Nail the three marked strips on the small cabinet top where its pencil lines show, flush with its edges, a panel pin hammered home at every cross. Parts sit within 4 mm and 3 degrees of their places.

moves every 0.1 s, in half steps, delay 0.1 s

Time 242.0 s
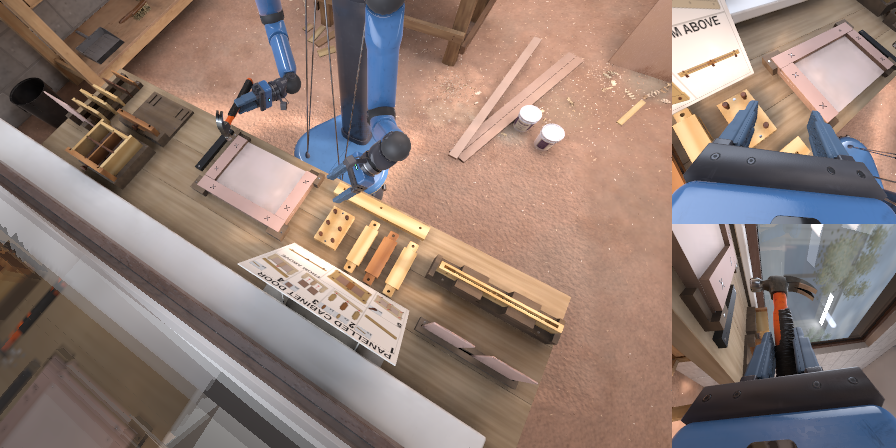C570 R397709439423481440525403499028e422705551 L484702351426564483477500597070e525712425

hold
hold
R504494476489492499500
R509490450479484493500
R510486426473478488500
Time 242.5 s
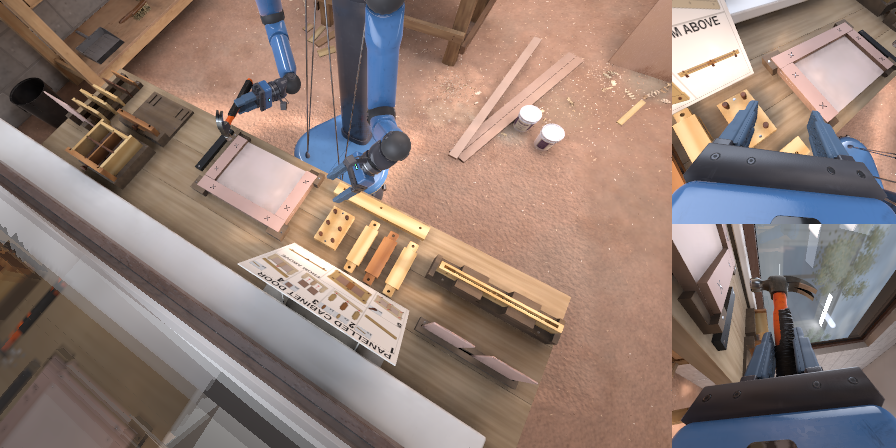C570 R398708437424480438524403503028e423706550 L484702351426564483477500597070e525712425

R510482406469470486500
R507484395468466482500
R500486393473464478500
R492488392477464477500
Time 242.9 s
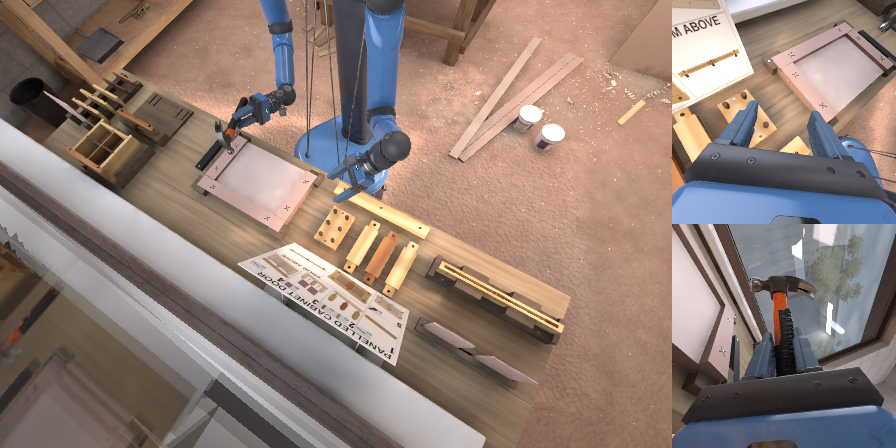C570 R400705417436473428510404527028e431711539 L485702351426564483477500597070e525712425

R483490397482464474500
R472496400488466471500
R460500404491468469500
R445506411496472465500
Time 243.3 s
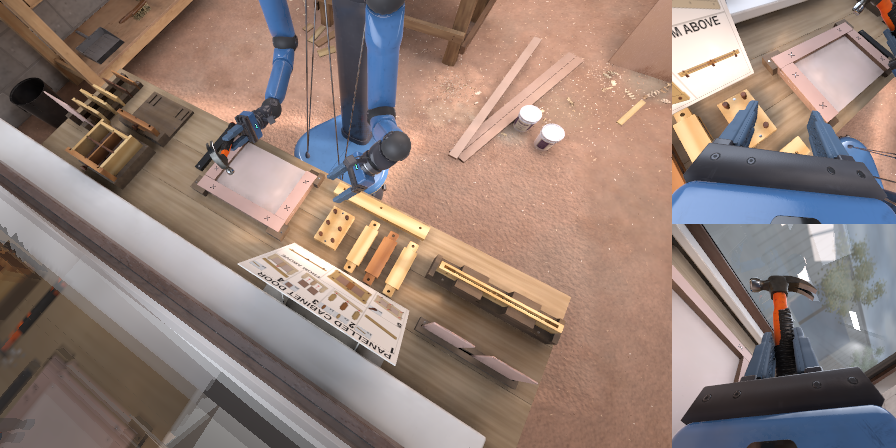C570 R396704394453474416482409538028e435715522 L485702351426564483477500597070e525712425

R435510421503474465500
R436512441506480465500
R437512458507488467500
R434512468508490468500
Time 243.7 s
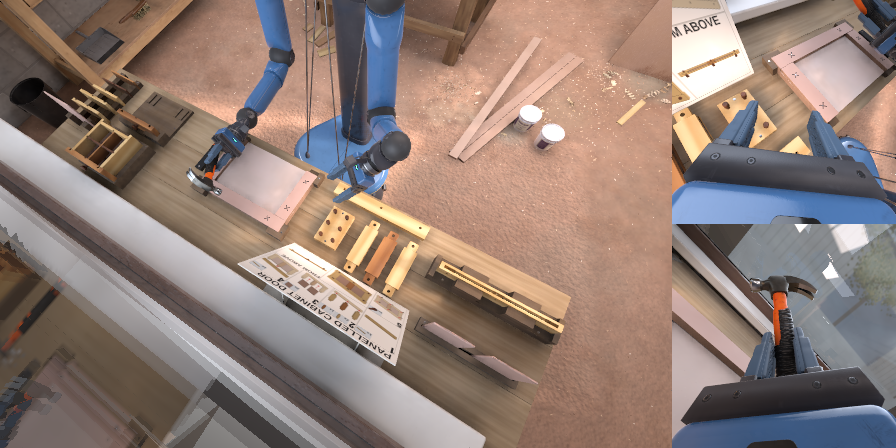C570 R382708376465488407452417529028e432716505 L485703351426564483477500597070e525712425

R421516473513494465500
R407522482515498458500
R399524495515502458500
R399522508515506458500
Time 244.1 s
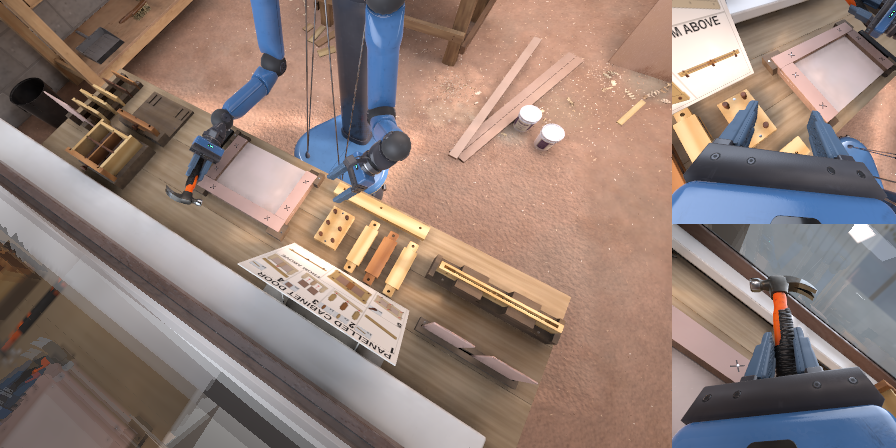C570 R364713370469508405429432518028e424714494 L485702351425564483477500597070e525712425

R399520521517510456500
R402518531516514459500
R404518540515518460500
R409518549516520462500
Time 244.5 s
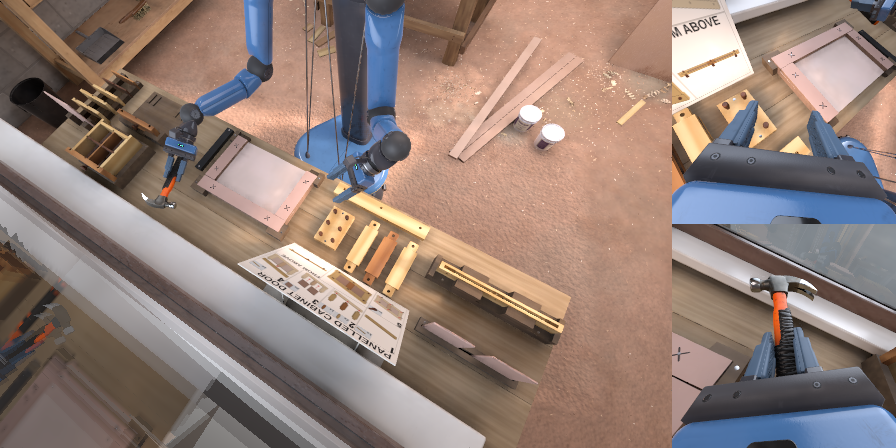C570 R342719374469532411411456515028e413710486 L484702351426564483477500597070e525712425

R414514555514522463500
R425514554513520467500
R449518542508516478500
R473522527503510488500
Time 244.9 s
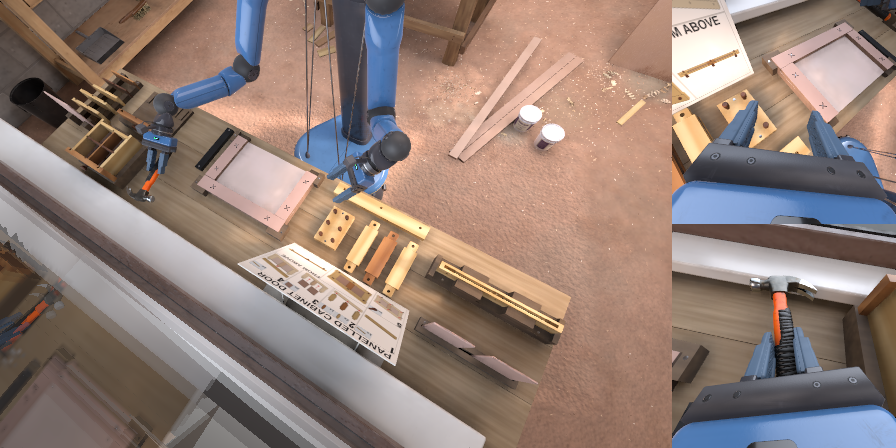C570 R322724386468553421405481525028e401706482 L484702351426564483477500597070e525712425

R489530511
R497534502
R501530502498500501500
R503520500500500500524
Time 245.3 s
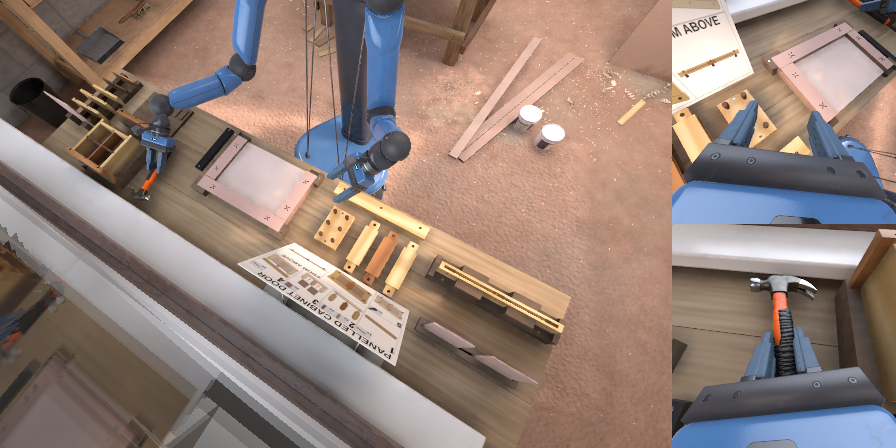C570 R318731389468557424405486529028e400705483 L484702351426564483477500597070e525712425

R503506500500500500500
R503506500
hold
hold
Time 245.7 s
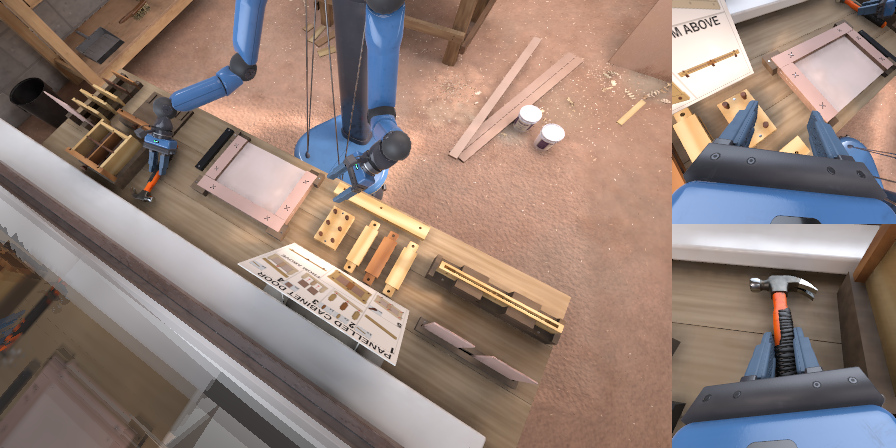C570 R318733389467556424406485529031e400705483 L485702351425564483477500597070e525712425

hold
hold
hold
R502482499
R503462500
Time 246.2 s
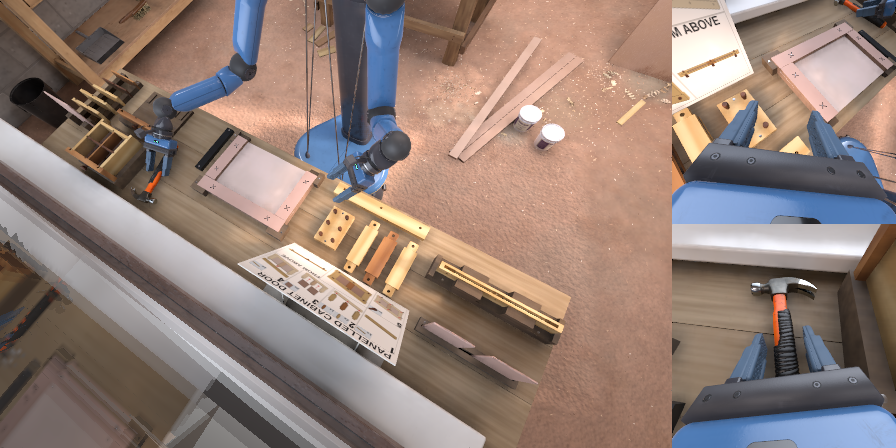C570 R318733389468557424406486530052e400705483 L485702351425564483477500597070e525712425

R504446505500500500503
R510440513500500500508
R520438522
R529440531500500500509
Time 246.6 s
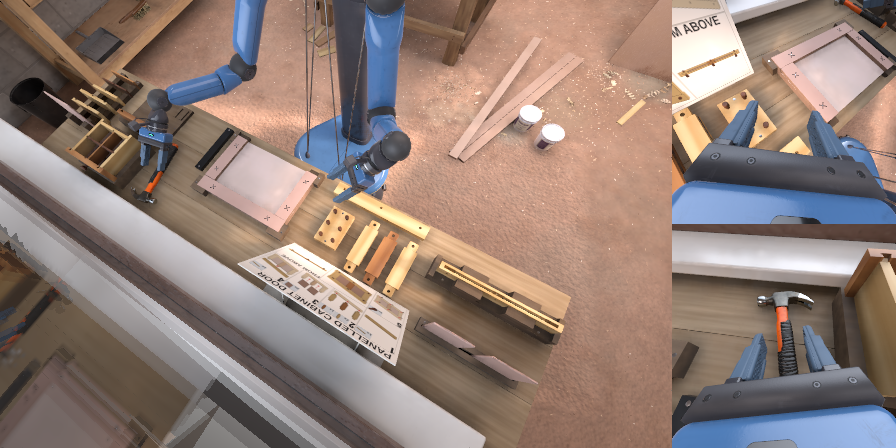C570 R320723390468557424405486529058e400706483 L485702351425564483477500597070e525712425

R533444533
R532446531500500500504
R525458526
R516470518
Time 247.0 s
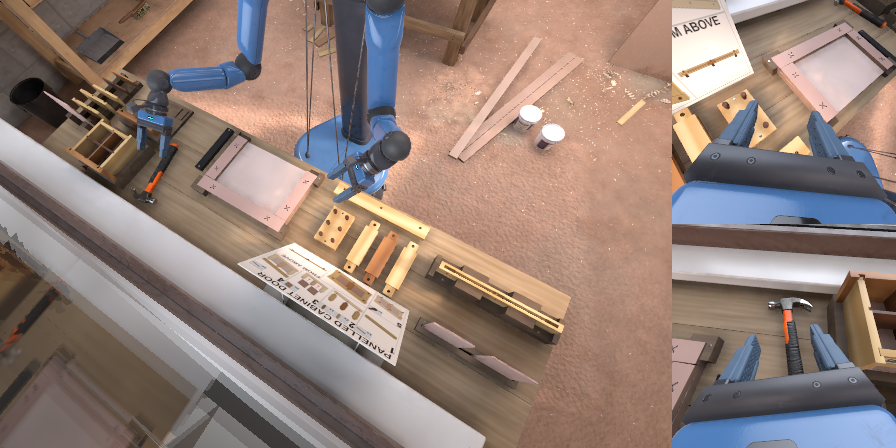C570 R327710397468557424406486530071e404708486 L485702351425564483477500597070e525712425

R509486508
hold
R500500500
hold
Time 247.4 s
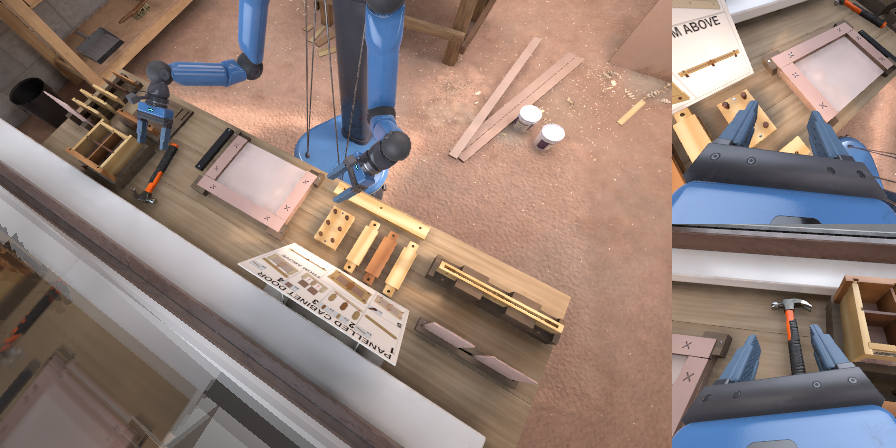C570 R329706400468557424406486530071e405709487 L485702351425564483477500597070e525712425

hold
hold
hold
hold
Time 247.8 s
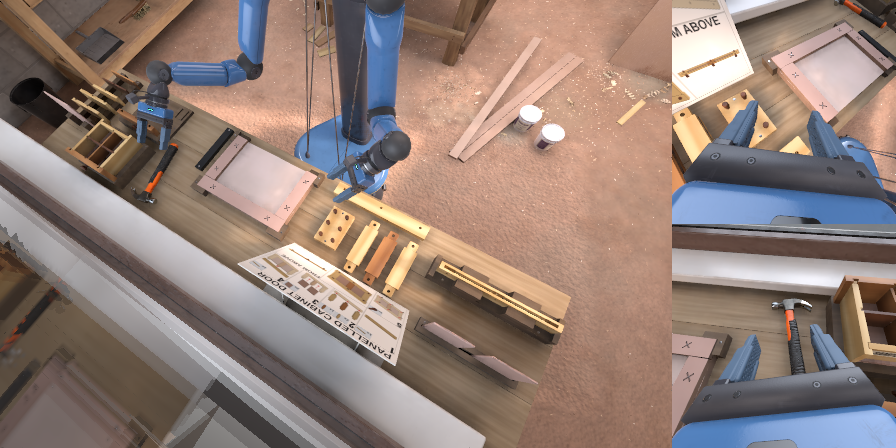C570 R329706400468557424406486529071e405709487 L485702351425564483477500597070e525712425

hold
hold
hold
hold
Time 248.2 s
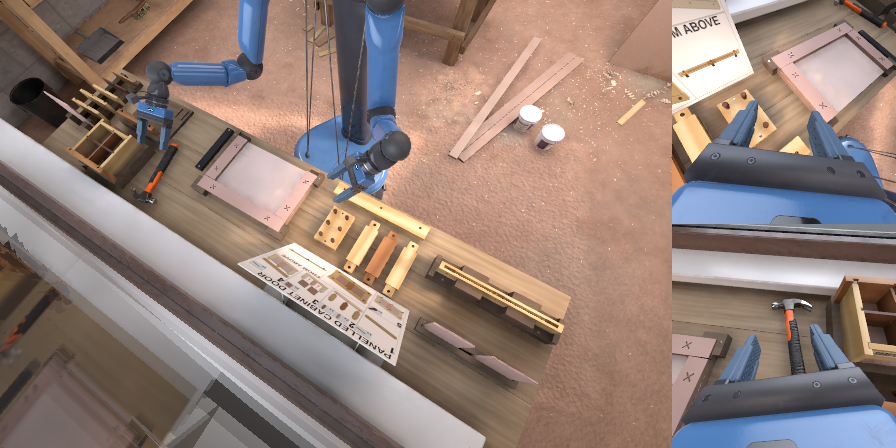C570 R329706400468557424406486529071e405709487 L485702351425564483477500597070e525712425

done
